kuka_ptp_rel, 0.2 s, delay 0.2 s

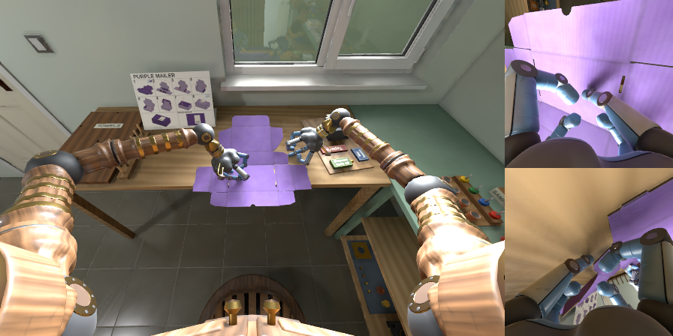R joints 48 61 -82 73 97 -76 -88, 763 -203 840, -3 62 -79, -28 75 60, 14, tips 0 0 178, 34 0 132, 0 34 132, -34 0 132. L joints 46 74 -104 103 90 -61 13, 614 58 836, -9 -44 -89, -76 61 -22, 9, tips 0 -6 175, 34 0 132, 0 -34 133, -34 0 132. Torso joints 325. Base. Head 0 52. Camera 110 -1 1563, 61 0 -79, 0 -100 0

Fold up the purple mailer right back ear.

R: PTP_REL {A1 -2.55, A2 0.25, A3 0.66, A4 -2.75, A5 1.72, A6 -2.17, A7 -0.17}
R: GRIP(14.1)
L: PTP_REL {A1 0.01, A2 -0.02, A3 0.00, A4 -0.06, A5 0.03, A6 -0.01, A7 -0.07}
L: GRIP(47.6)
